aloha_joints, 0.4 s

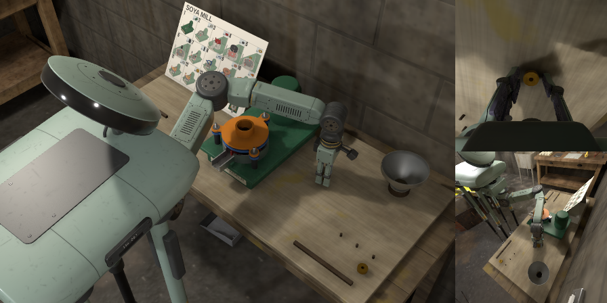R joints -20 105 95 95 75 84 8, 695 -251 42, 0 0 -100, 99 14 0, 43. Torso joints 589. Base. Camera -312 -705 1285, 53 45 -72, 61 -79 -5
[-0.346, 1.833, 1.656, 1.667, 1.314, 1.466, 0.132, 0.36, 0.589, 0.000, 0.000, 0.000]

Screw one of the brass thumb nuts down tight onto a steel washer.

[-0.346, 1.829, 1.660, 1.668, 1.318, 1.462, 0.131, 0.00, 0.589, 0.000, 0.000, 0.000]
